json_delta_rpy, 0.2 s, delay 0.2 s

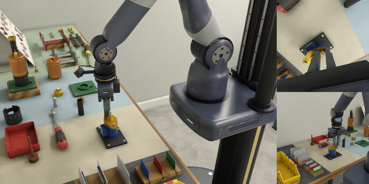R 430 -31 945, 0 0 -100, -32 -95 0, 16. Base. Camera 667 758 1519, -35 -78 -52, -91 40 0

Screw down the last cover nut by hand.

{"arm": {"position": {"x": 0.6, "y": -0.3, "z": 0.4}, "rotation": {"roll": 0.3, "pitch": 0.4, "yaw": 23.1}}}
